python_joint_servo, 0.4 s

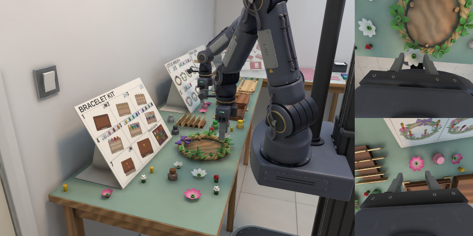R joints 7 33 -18 92 -12 49 -12, 472 -381 87, 0 0 -100, -5 -100 0, 58. L joints -41 24 -9 132 -23 37 53, 280 72 103, 0 1 -100, 1 -100 -1, 50. Torso joints 505. Base. Camera 111 1046 549, 32 -88 -36, -94 -34 -1
right.servo_j([0.129, 0.572, -0.309, 1.608, -0.208, 0.863, -0.207])
right.gripper.move(0.058)
left.servo_j([-0.724, 0.427, -0.153, 2.312, -0.395, 0.642, 0.929])
left.gripper.move(0.050)
torso.move(0.505)
base.move(0.000, 0.000, 0.000)

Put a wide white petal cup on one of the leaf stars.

right.servo_j([0.174, 0.646, -0.308, 1.580, -0.193, 0.803, -0.215])
left.servo_j([-0.718, 0.427, -0.151, 2.311, -0.392, 0.638, 0.924])
left.gripper.move(0.048)
